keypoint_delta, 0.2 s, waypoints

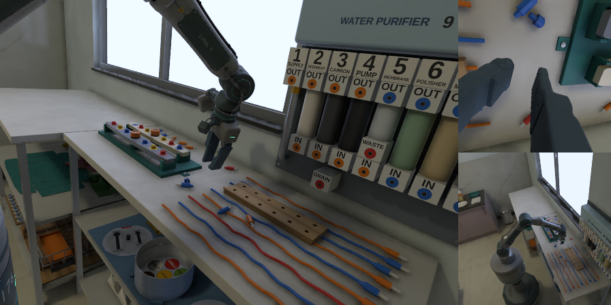R -19 282 729, -18 95 25, -55 -31 77, 26. Base. Camera 1197, 5 33 94, 99 -15 0

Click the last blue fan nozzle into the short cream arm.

R508507507491501493470501471 B500500500
